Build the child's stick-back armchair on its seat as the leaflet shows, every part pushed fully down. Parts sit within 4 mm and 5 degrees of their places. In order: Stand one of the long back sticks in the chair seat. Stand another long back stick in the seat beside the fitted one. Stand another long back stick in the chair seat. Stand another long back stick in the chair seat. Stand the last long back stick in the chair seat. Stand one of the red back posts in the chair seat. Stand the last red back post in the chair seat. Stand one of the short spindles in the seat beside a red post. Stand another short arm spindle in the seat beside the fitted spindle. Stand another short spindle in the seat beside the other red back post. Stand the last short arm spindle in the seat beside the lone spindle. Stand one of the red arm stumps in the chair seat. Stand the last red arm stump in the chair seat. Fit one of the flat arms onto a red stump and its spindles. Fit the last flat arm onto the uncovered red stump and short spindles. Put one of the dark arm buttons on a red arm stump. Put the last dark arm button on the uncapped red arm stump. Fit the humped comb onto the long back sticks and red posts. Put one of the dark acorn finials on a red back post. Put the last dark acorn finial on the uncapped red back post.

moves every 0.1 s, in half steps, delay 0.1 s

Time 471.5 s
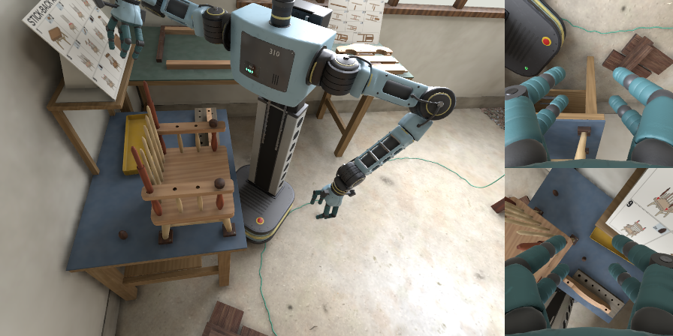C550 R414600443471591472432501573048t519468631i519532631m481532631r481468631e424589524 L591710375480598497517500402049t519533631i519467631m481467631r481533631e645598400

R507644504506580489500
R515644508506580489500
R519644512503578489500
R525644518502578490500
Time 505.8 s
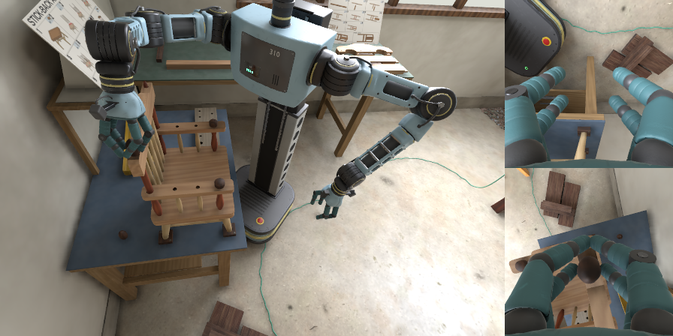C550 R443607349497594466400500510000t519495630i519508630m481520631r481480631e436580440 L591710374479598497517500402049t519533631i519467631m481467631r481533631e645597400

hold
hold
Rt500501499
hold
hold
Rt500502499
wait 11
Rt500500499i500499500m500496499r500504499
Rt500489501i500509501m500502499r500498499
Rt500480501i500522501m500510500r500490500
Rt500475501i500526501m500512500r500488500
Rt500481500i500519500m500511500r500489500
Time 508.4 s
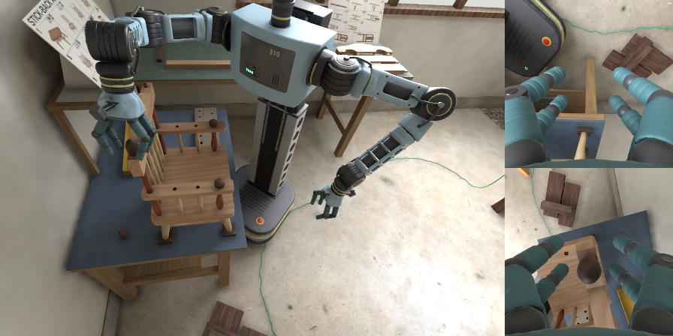C550 R443607349497594466400500510052t519466631i519534631m481533631r481467631e436580440 L591710374480598497517500402049t519533631i519467631m481467631r481533631e645597400

R500464508t500501500i500499500
R501438513
R499422517
R495422535496498501500
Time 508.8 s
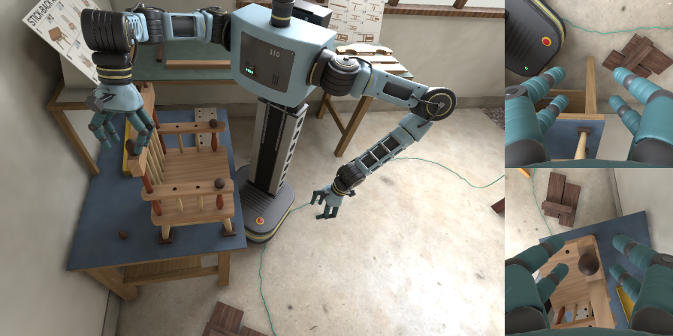C550 R443602350497594466400500510050t519467631i519533631m481533631r481467631e436578440 L591710374480598497517500402049t519533631i519467631m481467631r481533631e645597400

R483430567489496502500
R472442600483494502500
R463450622479494501500
R461454632479492501500
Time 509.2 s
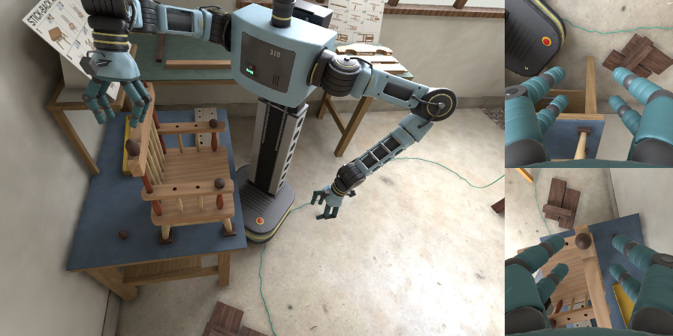C550 R440590360496592460400499508050t519467631i519533631m481533631r481467631e431574448 L591710374479598497517500401049t519533631i519467631m481467631r481533631e645597400

R464456635479492501500
R468456636479490501500
R470456635480492499500
R470456638480492499500
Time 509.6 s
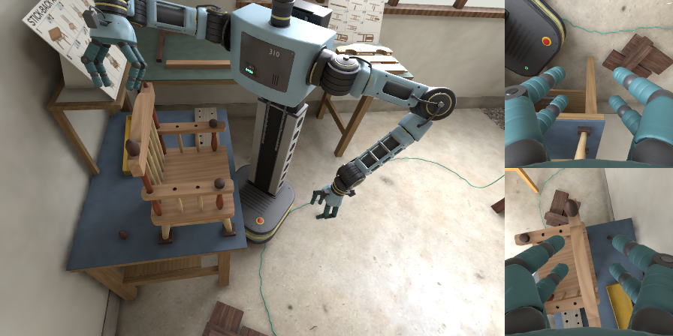C550 R434583381498585448400499503050t519467631i519533631m481533631r481467631e419578469 L591710374479598497517500402049t519533631i519467631m481467631r481533631e645597400

R470456638480492499500
R471456636480490499500
R473456635480490499500
R475456635479490498500
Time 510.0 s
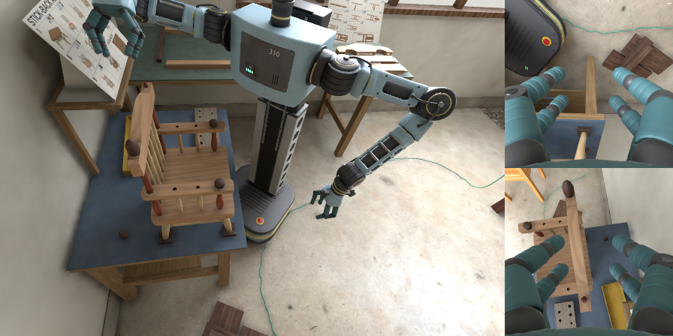C550 R430575403500578437400499499050t519467631i519533631m481533631r481467631e415582491 L591710375479598497517500402049t519533631i519467631m481467631r481533631e645597400

R475456635479492498500
R477456636479492498500
R477456636479492498500
R477456636479490498500
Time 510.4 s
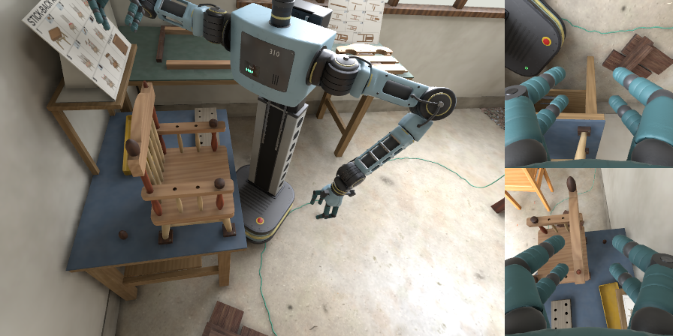C550 R425568424504569428400500494050t519467631i519533631m481533631r481467631e419585513 L591710375480598497517500402049t519533631i519467631m481467631r481533631e645597400

R477454634479490498500
R477456622479492498500
R481462603482494498500e543518558
R485472574487496498500
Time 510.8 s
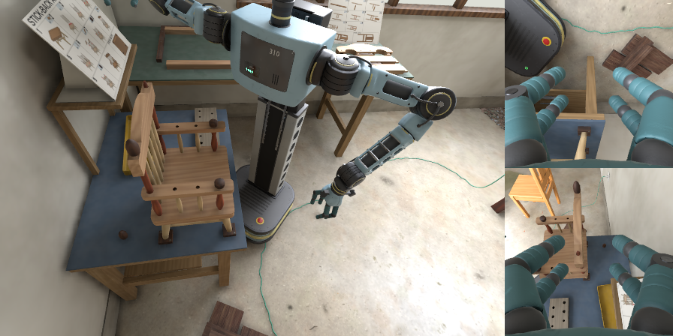C550 R422561445508560420401499490050t519467631i519533631m481533631r481467631e429588531 L591710375479598497517500402049t519533631i519467631m481467631r481533631e645597400

R491484544
hold
hold
hold
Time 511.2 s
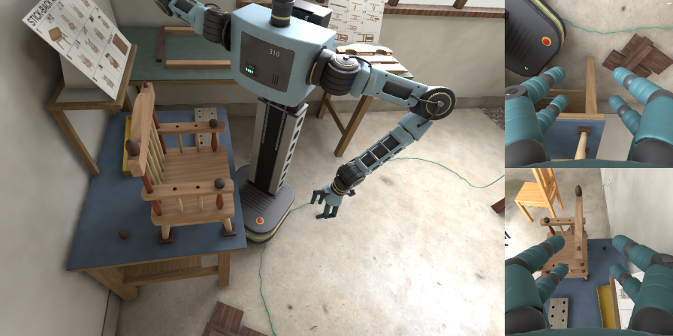C550 R420558452510556418401500488050t519467631i519533631m481533631r481467631e432590536 L591710375480598496517500402049t519533631i519467631m481467631r481533631e645598400

hold
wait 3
R501502499
hold
hold
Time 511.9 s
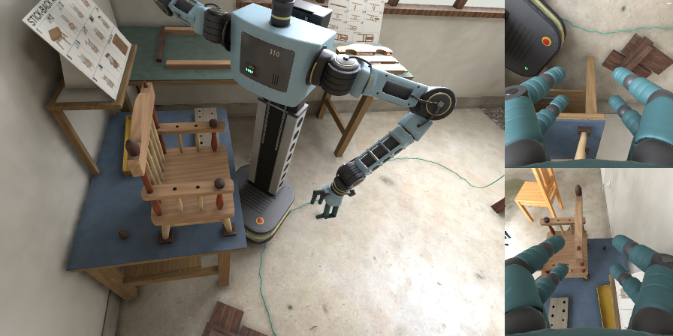C550 R420558452510557418401500488050t519467631i519533631m481533631r481467631e432590536 L591710375480598496517500402049t519533631i519467631m481467631r481533631e645598400

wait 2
R501502501 L500504500
R501510501e499510499 L500510500e500510500
R500520500e499520499 L500520500e500522500
R500530500e497532497 L500532500e501534504
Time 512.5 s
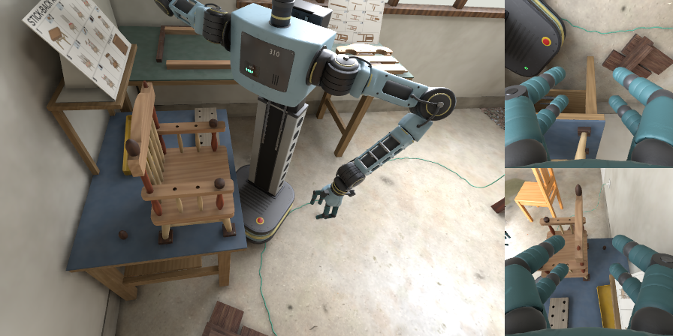C550 R420559452510557418401500488050t519467631i519533631m481533631r481467631e432591536 L591711375480598496517500401049t519533631i519467631m481467631r481533631e645598400

R500540500e499542499 L500542500e501542501
R501550501e500550500 L500552500e499550499
R501560501e508554509 L501560501e496552487
R501564501e508556509 L501564501e496554487
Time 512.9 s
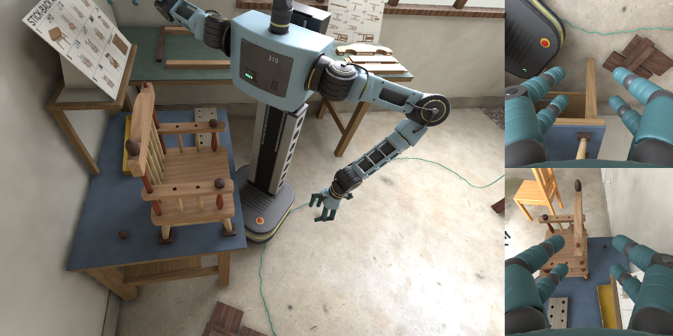C550 R420565452510557418401500488050t519467631i519533631m481533631r481467631e432597536 L590717374480598496517500401049t519533631i519467631m481467631r481533631e645604400

R500564500e505558506 L501564501e497556491
R500560500e501558501 L501562501e497558494
R500558500e500558500 L500558500e499556499
R501556501e500556500 L500556500e499556499
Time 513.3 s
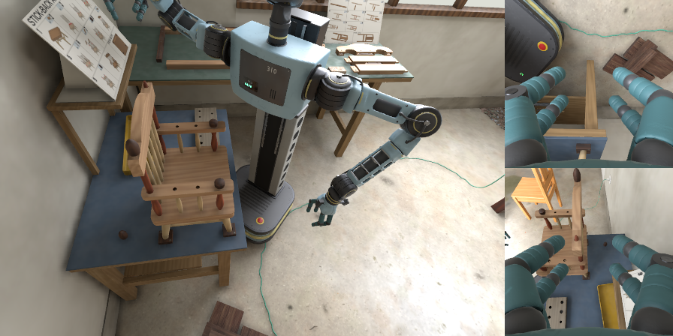C550 R420575452509557418401500488050t519467631i519533631m481533631r481467631e433606537 L591727374479598496517500402049t519533631i519467631m481467631r481533631e644614398

R501554501e499556499 L500552500e501556504
R501554501e499556499 L500554500e501556501
R501556501e499556499 L501556501e501558501
R501558501e499558499 L501560501e500558500
